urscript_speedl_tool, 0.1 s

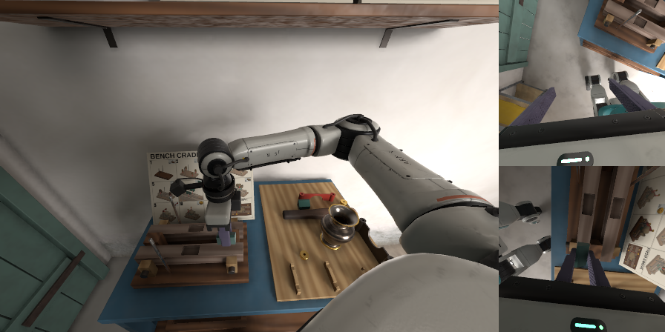R -64 428 268, 1 100 0, -1 0 100, 27. L -318 254 -21, 0 100 0, 84 0 55, 128. Base. Head -33 35. Camera 602, 0 58 82, 100 0 0

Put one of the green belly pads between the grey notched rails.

speedl(in_tool([0.237, 0.004, 0.029, -0.01, 0.00, -0.04]), a=5) # right
rq_move(254) # right
speedl(in_tool([0.000, 0.000, 0.000, 0.00, 0.00, 0.00]), a=5) # left
rq_move(0) # left
set_base([0.000, 0.000, 0.00])
set_head([0.00, 0.00])
